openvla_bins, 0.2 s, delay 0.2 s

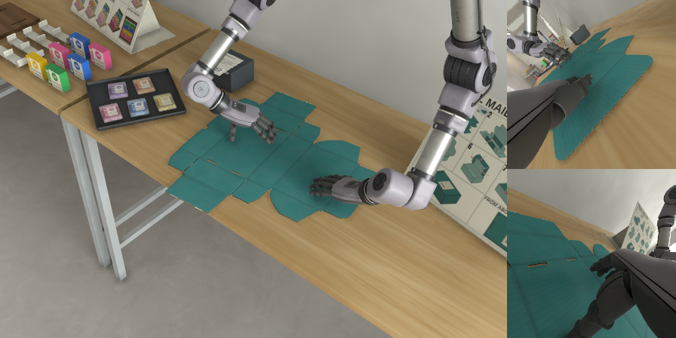R -5 -93 1699, 19 73 66, 98 -10 -17, 96, tips 16 -12 123, 26 105 124, 5 106 125, -16 106 122, -40 102 103. L 240 104 1555, -8 68 73, 64 60 -49, 30, tips 55 -104 74, 30 -143 97, 5 -155 99, -20 -143 97, -44 -123 85. Base. Camera 1915, 0 -74 -67

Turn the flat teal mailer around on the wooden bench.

126 132 123 129 129 129 255 128 128 128 128 128 128 128 128 128 128 128 128 128 128 128 130 127 130 129 130 129 39 128 128 128 129 128 127 128 128 128 128 128 128 128 128 128 128 128 128
